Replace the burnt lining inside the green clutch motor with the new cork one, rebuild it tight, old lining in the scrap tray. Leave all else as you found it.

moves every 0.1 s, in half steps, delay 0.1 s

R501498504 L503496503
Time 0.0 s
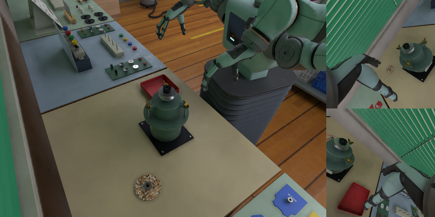C546 R512589435500600500406500467081t513490603i518589604m503590605e507544513 L542586358500600500594500533080t513510603i518411604m503410605e631550334

L502498501
Re498500501 Le501488504
R501500502e499496498 Le504478505
Re500492500 L503498503e504468507
Re500490500 Le505462509
Re500488500 Le504454513
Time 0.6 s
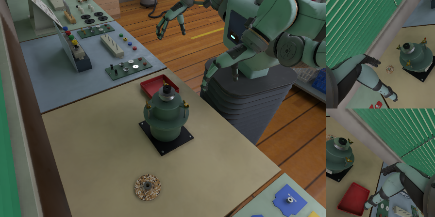C546 R512589435500600500406500467081t513490603i518589604m503590605e507543513 L542586358500600500594500533080t513510603i518411604m503410605e632546335

Re500486500 Le502448514
Re500484500 Le500442515
Re500484500 Le498438515
Re499484498 Le494438514
Re501482498 Le490436516
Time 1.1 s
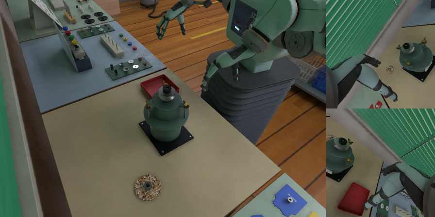C546 R512589435500600500406500467081t513490603i518589604m503590605e508538513 L542586358500600500594500533080t513510603i518411604m503410605e633532338

Re501482498 Le488438514
Re499484498 Le485442513
Re501484498 Le483444512
R503498503e501484498 Le480450510
R503496503e499486498 Le481456508
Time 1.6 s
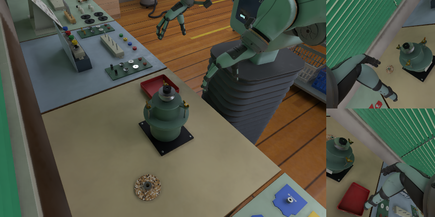C546 R512590435500600500406500467081t513490603i518589604m503590605e508533512 L542586358500600500594500533080t513510603i518411604m503410605e629515342

Re499488498 Le483464505
Re499488498 Le485470505
Re500492500 L503494503e486476502
R501496502 Le492484500
hold
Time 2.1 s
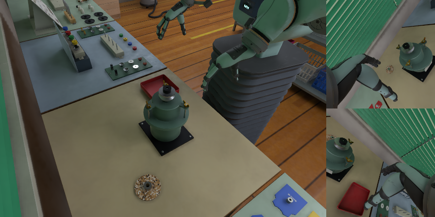C546 R512589435500600500406500467081t513490603i518589604m503590605e508529511 L542586358500600500594500533080t513510603i518411604m503410605e625506343

hold
hold
L501494502
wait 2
B500500501
B504504511
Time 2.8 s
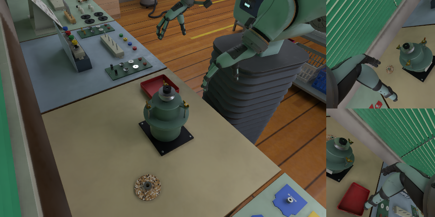C546 R512589435500600500406500467081t513490603i518589604m503590605e508529511 L542586358500600500594500533080t513510603i518411604m503410605e625505343

B511511527
B517518544
B521522554
B522523556
B520521549
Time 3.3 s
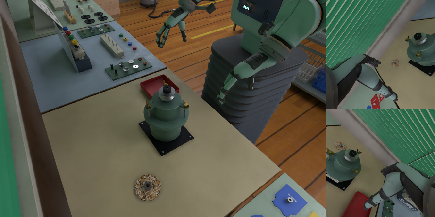C546 R512589416500600500410500456081t513490603i518589604m503590605e499529490 L551585343500600500590500544080t513510603i518411604m503410605e635505337

B514515536
B506507517
hold
hold
hold
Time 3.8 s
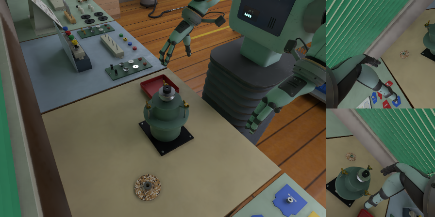C546 R514589395500600501416500446081t513490603i518589604m503590605e493528470 L561586327500600501584500554080t513510603i518411604m503410605e645505332

hold
L498504488
hold
hold
hold
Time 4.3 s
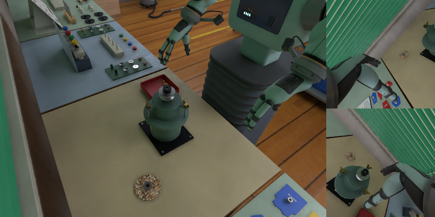C546 R513590395500600501416501446081t513490603i518589604m503590605e493529469 L560586327500600500584500554080t513510603i518411604m503410605e644505332

hold
hold
R501500502499500498500
R504504501500502494500
R512506505498506486500e499502504
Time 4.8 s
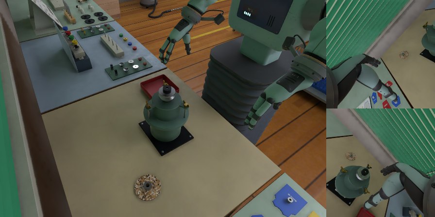C546 R514589396501600500416501446081t513490603i518589604m503590605e493529469 L560585328500600500584500554080t513510603i518411604m503410605e645505332

R522510510497510476500e497500511
R530512516496514468500e496502516
R537514518495520457500e495508518
R547514517495526449500e494512521
R553508515497534440500e493510525
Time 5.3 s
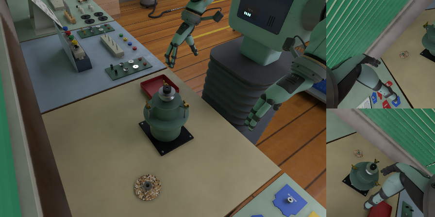C546 R521593398526596496413522456081t513490603i518589604m503590605e492530473 L561586328500600500584500554080t513510603i518411604m503410605e645505332

R560502513497542430500e494512527
R564488510498550423500e493510533
R564476506500558416500e495508537
R560462498503568407500e495512539
R547446490508576402500e496516541
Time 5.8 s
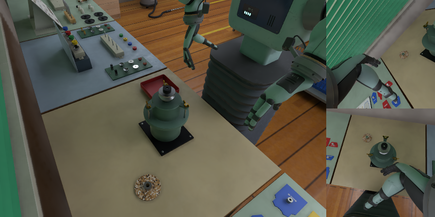C546 R539592400574560470435575490081t513490603i518589604m503590605e490532480 L560586328500600500584500554080t513510603i518411604m503410605e645505332

R528432481512584396500e498514542
R505428474517590390500e498514549
R478428469522594387500e500514548
R451436469527596383500e501518546
R423448475530598380500e504520547
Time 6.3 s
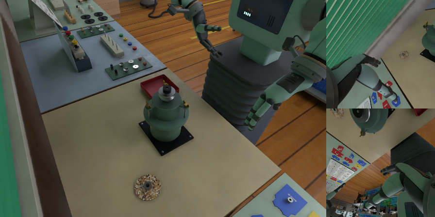C546 R543573391551497414535592518081t513490603i518589604m503590605e490535492 L560586328500600500584500554080t513510603i518411604m503410605e645505332

R404466485530598380500e504514549 Le496496501
R389488498530598380500
R381512513531598382500
R384530531530596386500
R396546548528594393500
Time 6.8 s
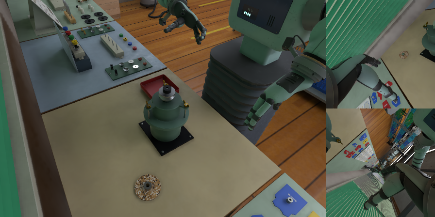C546 R513567388462521410592506462081t513490603i518589604m503590605e491538505 L560586328500600500584500554080t513510603i518411604m503410605e645505333

R410558563526592400500
R426562573523588410500
R444564578521582418500
R462562581522576427500
R476556578521570437500
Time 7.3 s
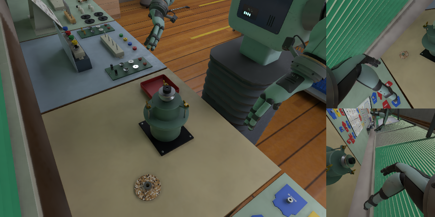C546 R489586407456582463514466407081t513490603i518589604m503590605e494540515 L560586328500600500584500554080t513510603i518411604m503410605e645505333

R487548573519564446500e509500522
R497540566518554455500e508504519
R503532558516544464500e507500517
R505522544513534473500e505498509
R505514532509524483500e503498503
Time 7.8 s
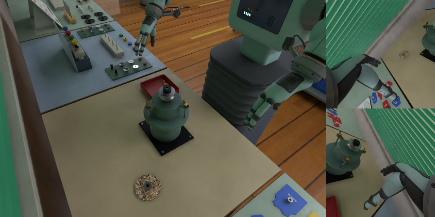C546 R487600427491599494450490414081t513490603i518589604m503590605e497539521 L560585328500600500584500554080t513510603i518411604m503410605e645505333

R504506520507514489500e501500504
R503502510503506495500
hold
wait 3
R502496501
R502494501
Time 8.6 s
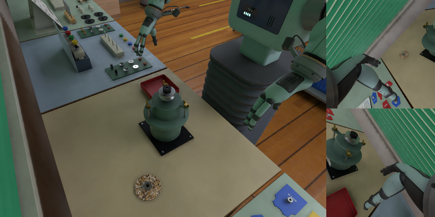C546 R488602432500600500439500421081t513490603i518589604m503590605e498539522 L560586328500600500584500554080t513510603i518411604m503410605e645505333

R502494501
hold
hold
hold
L505496496
L510492486499496502500
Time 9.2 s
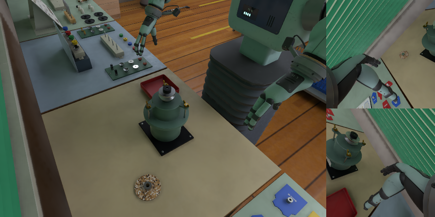C546 R488602432500600500439500421081t513490603i518589604m503590605e498539522 L560585328500600500584500554080t513510603i518411604m503410605e645505333

L515488474497492505500e523508499
L522486464495490506500e531510499
L527484458496488507500e541518496
L528488456498488509500e546526494
L530496460500490508500e545538490
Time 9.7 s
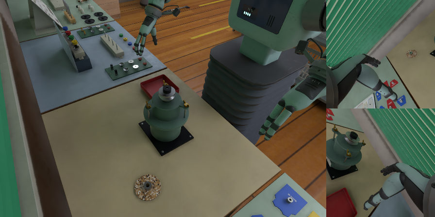C546 R488602432500600500439500421081t513490603i518589604m503590605e498539523 L565583319495600498579506561080t513510603i518411604m503410605e653509332

L525504465502492508500e542550485
L514514477505494509500e533558479
L502526491507498508500e521568473
L488532508507504504500e505572467
L472536525509512502500e487572464
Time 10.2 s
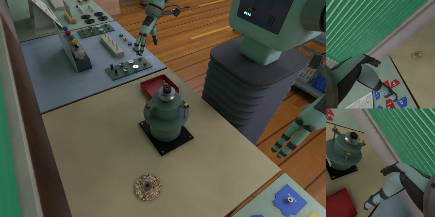C546 R488602432500600500439500421081t513490603i518589604m503590605e498539522 L568587312487599502576509564080t513510603i518411604m503410605e663523327

L458538540508518500500e472562463
L449536551506524498500e455552463
L445530561501528498500e444540467
L449524566496528495500e437526471
L455518564494530494500e428518478
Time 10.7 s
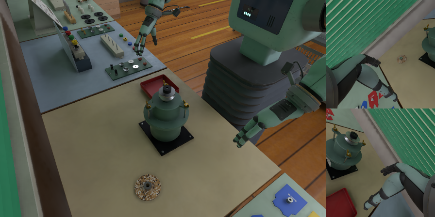C546 R488602431500600500439500421081t513490603i518589604m503590605e498539522 L555598325490599510588504548080t513510603i518411604m503410605e653539317

L460514560491528492500e430506482
L470510551491524492500e438496489
L477508540490522495500e450494492
L484506530492518494500e463498495
L491496519493512496500e472488498
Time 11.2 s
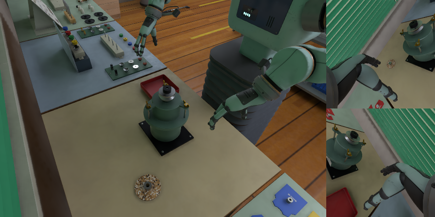C546 R488601432500600500439500421081t513490603i518589604m503590605e498540522 L546601339498600502597501525080t513510603i518411604m503410605e636541313

L500504513e483496499
hold
L502498501500502500500
hold
hold
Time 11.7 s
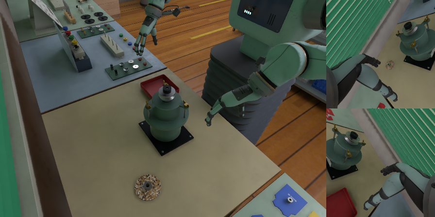C546 R488602432500600500439500421081t513490603i518589604m503590605e498538522 L545602341500600500598500520080t513510603i518411604m503410605e632539313

hold
L501496502
L502494501
hold
L503496503
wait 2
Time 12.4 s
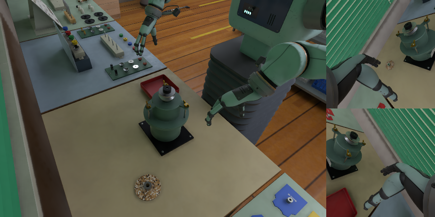C546 R488602432500600500439500421081t513490603i518589604m503590605e498538522 L545602341500600500598500521080t513510603i518411604m503410605e632539313

hold
hold
Ri501500500
Rm501500500
Ri502500500m502500500
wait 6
Li501500500
Lm501500500
Li502500500m502500500
hold
hold
hold
hold
R503498497500502500500i500499501
R509498483500508500500t500506501i500491501m500494500 L502496499500498500500
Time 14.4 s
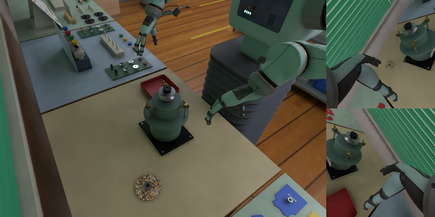C546 R488602432500600500439500421081t513490603i520589604m505590605e498538522 L545602341500600500598500521080t513510603i520411604m505411605e632539313

R516496462500516500500t500511501i500486501m500488500
R524496441500524500500t500512501m500488500
R530498428500530500500t500512500i500490499m500488500
R532498421501532502500t500511500i500489500m500488500
R532498421501532502500t500512500i500494500m500488500 L502498501
